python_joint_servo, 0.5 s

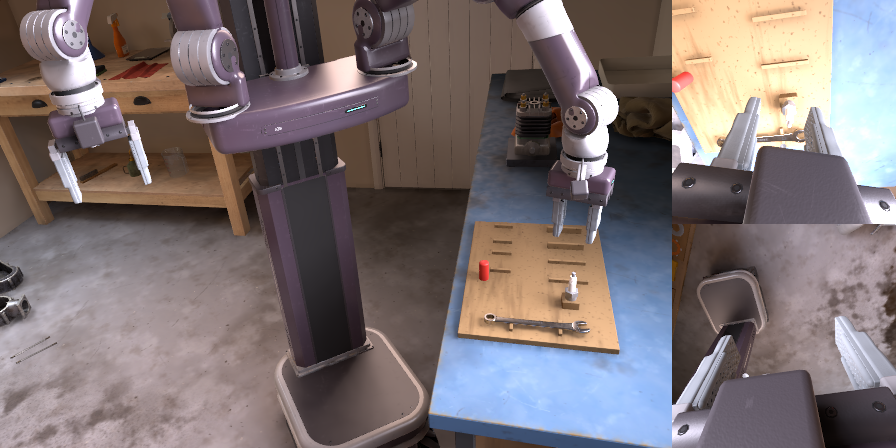R joints 42 -1 29 105 0 46 -42, 302 -406 365, 0 0 -100, 0 -100 0, 94. L joints 15 53 24 67 -1 37 110, 519 311 141, -2 0 -100, 83 56 -1, 44. Torso joints 865. Base. Camera 1156 -324 706, -82 26 -51, 37 92 -13
right.servo_j([0.736, -0.009, 0.500, 1.841, 0.000, 0.809, -0.736])
right.gripper.move(0.094)
left.servo_j([0.257, 0.931, 0.419, 1.164, -0.013, 0.639, 1.917])
left.gripper.move(0.044)
torso.move(0.865)
base.move(0.000, 0.000, 0.000)

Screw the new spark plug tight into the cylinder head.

right.servo_j([0.739, -0.020, 0.521, 1.830, 0.001, 0.811, -0.739])
left.servo_j([0.187, 1.183, 0.252, 1.025, -0.007, 0.686, 2.313])
